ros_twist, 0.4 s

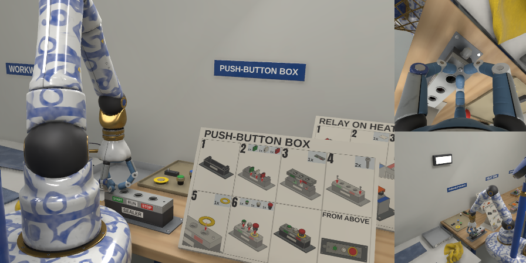R 390 72 66, -1 0 -100, 100 -5 -1, 16, tips 0 -17 133, 14 8 133, -14 8 133. Base. Camera -470 -409 468, 94 26 -23, 28 -96 3

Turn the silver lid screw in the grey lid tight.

twist: {linear: {x: -0.001, y: 0.003, z: -0.003}, angular: {x: 0.01, y: 0.00, z: 0.17}}
gripper: {position: 0.016}
thumb: {thumb_x: 0.000, thumb_y: 0.000, thumb_z: 0.000}
index: {index_x: 0.000, index_y: 0.000, index_z: 0.000}
middle: {middle_x: 0.000, middle_y: 0.000, middle_z: 0.000}
cmd_vel: {linear: {x: 0.000, y: 0.000}, angular: {z: 0.000}}
